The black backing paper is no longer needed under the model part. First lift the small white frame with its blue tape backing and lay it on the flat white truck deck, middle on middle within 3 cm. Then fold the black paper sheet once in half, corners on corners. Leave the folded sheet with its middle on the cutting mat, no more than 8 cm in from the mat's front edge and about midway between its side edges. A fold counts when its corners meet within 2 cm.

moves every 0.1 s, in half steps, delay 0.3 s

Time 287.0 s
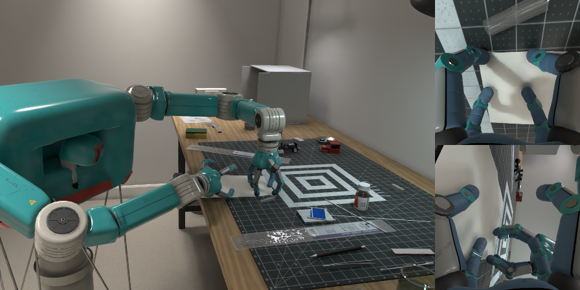C518 R508605500547518587568430478085t500451624i549500623m500549623r451500623e427598408 L540614500500600504440504420058t500536623i534500623m500465623r466500623e514565564

L504514507t500497502i503500504m500497504r497500504
Rr491500499 L504508507t500517507i527500510m500473510r473500510
Rr492500499 L504498507t500520507m500475508
L503498505t500522507
Lt500520505i514500503
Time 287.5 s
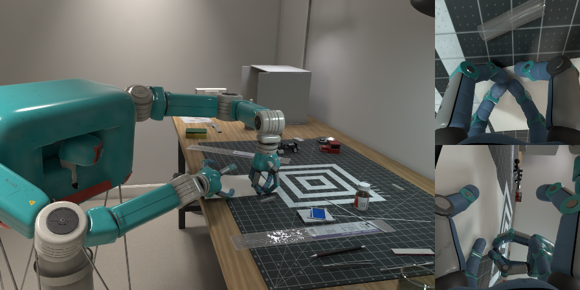C518 R508605500547517587567430478085t500451624i549500623m500549623r449500623e427598408 L539615499499600504440503420018t500520618i511500616m500489616r489500616e513566564

Rr492500499 Lt500519503i510500502
Lt500518502i507500501
R500504498r493500499 L500498500500500500500
Lt500515501
Lt500509500i501500500
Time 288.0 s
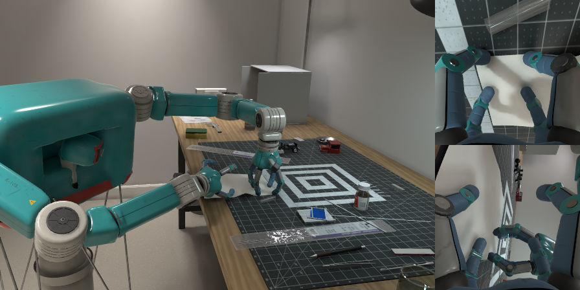C518 R508605500547518587568430478085t500451624i549500623m500549623r450500623e427598408 L540614500500600504440503420053t500533623i535500623m500467623r466500623e513565565

Lt500503500i497500500
Rr493500499 Lt500499500i496500499
Lt500497500i495500499
Lt500495500i495500500
Lt500493499i498500500
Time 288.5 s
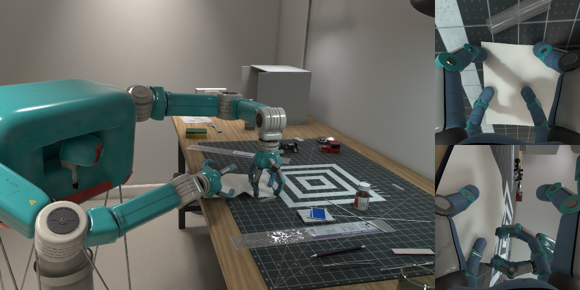C518 R508605500547518587568430478085t500451624i549500623m500549623r450500623e427598408 L540613500500600504440503420066t500545624i538500623m500466623r466500623e513565565

L500500502t500492499
Lt500493499i501500500
Rr493500499 Lt500494499
Rr494500499 Lt500495500
hold
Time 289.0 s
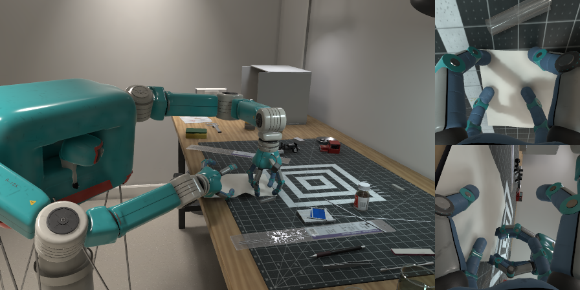C518 R508605500547518587568430478085t500451624i549500623m500549623r450500623e427598408 L540614500500600504440503420058t500538623i533500623m500466623r466500623e513565565

Lt500500501
Lt500501500
R498506500
L500494500
R498504500 L498478500
L498462500
L500454500
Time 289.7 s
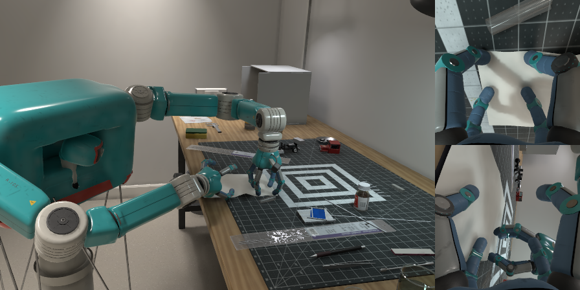C518 R508605500547517587568430478085t500451624i549500623m500549623r451500623e427598408 L540614500500600504440503420054t500534623i534500623m500466623r466500623e513565565

L500456500
L500462500
L500472502
L500484500
Rr493500499
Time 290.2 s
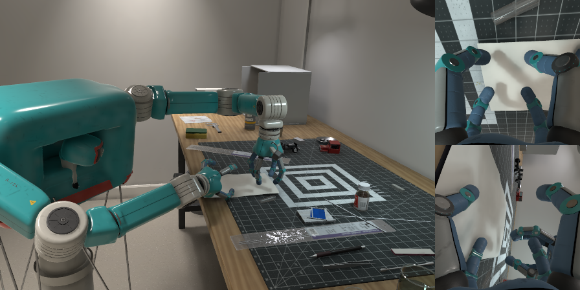C518 R508605500547518587568430478085t500451624i549500623m500549623r451500623e427598408 L540604500500600504440503420055t500534623i534500623m500466623r466500623e514561564

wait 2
Rr492500500
hold
L494502501
Rr493500499 L484514501500498500500
L474526501
L467530501500496500500
